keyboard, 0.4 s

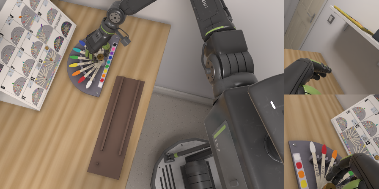R -178 973 556, 1 100 0, -89 1 -45, 31, tips 15 24 124, 23 70 125, 6 70 125, -10 40 65, -21 39 59. L -168 624 -103, -80 35 48, 51 -3 86, 96, tips 15 12 123, 21 -106 124, 4 -106 125, -13 -107 122, -28 -104 102. Base. Camera 1035, -1 93 37, 100 1 0

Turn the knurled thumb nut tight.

R> r1 w1 q35
